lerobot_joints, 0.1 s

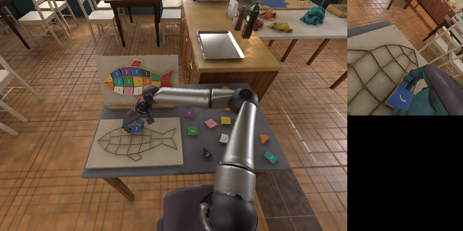R joints 20 81 83 94 -64 51 -36, 463 321 41, 6 -2 -100, -19 98 -3, 42, tips 15 19 124, 24 75 125, 7 76 125, -10 43 56, -22 42 51. Torso joints 625. Base. Head -3 52. Camera 18 150 704, 62 -3 -79, -5 -100 0
{"j1.pos": 19.7, "j2.pos": 80.6, "j3.pos": 83.2, "j4.pos": 94.1, "j5.pos": -63.6, "j6.pos": 50.8, "j7.pos": -36.0, "grip.pos": 44, "thumb_x.pos": 14.9, "thumb_y.pos": 18.6, "thumb_z.pos": 124.1, "index_x.pos": 23.7, "index_y.pos": 75.1, "index_z.pos": 125.3, "middle_x.pos": 7.1, "middle_y.pos": 75.9, "middle_z.pos": 125.0, "ring_x.pos": -10.4, "ring_y.pos": 42.7, "ring_z.pos": 56.1, "little_x.pos": -21.9, "little_y.pos": 41.7, "little_z.pos": 50.8, "t1.pos": 624.7, "forward.pos": 0.0, "left.pos": 0.0, "turn_left.pos": 0.0, "pan.pos": -2.8, "tilt.pos": 51.7}

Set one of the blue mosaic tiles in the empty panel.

{"j1.pos": 19.6, "j2.pos": 81.0, "j3.pos": 82.5, "j4.pos": 94.1, "j5.pos": -64.0, "j6.pos": 50.1, "j7.pos": -36.2, "grip.pos": 30, "thumb_x.pos": 14.9, "thumb_y.pos": 19.6, "thumb_z.pos": 124.2, "index_x.pos": 23.7, "index_y.pos": 74.7, "index_z.pos": 125.3, "middle_x.pos": 7.0, "middle_y.pos": 75.4, "middle_z.pos": 125.0, "ring_x.pos": -10.6, "ring_y.pos": 42.9, "ring_z.pos": 56.0, "little_x.pos": -21.4, "little_y.pos": 41.7, "little_z.pos": 50.7, "t1.pos": 624.8, "forward.pos": 0.0, "left.pos": -0.1, "turn_left.pos": 0.0, "pan.pos": -3.0, "tilt.pos": 51.7}
